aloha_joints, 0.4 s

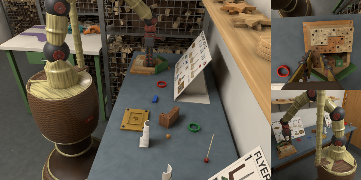R joints -63 12 31 92 0 45 -144, 289 495 73, 1 0 -100, -45 89 0, 24. Torso joints 131. Base. Camera 947 -588 701, -48 68 -56, 82 58 -1
[-1.092, 0.218, 0.533, 1.604, -0.008, 0.781, -2.511, 0.18, 0.131, 0.000, 0.000, 0.000]

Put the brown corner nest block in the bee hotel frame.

[-1.089, 0.218, 0.533, 1.604, -0.004, 0.782, -2.517, 0.26, 0.131, 0.000, 0.000, 0.000]
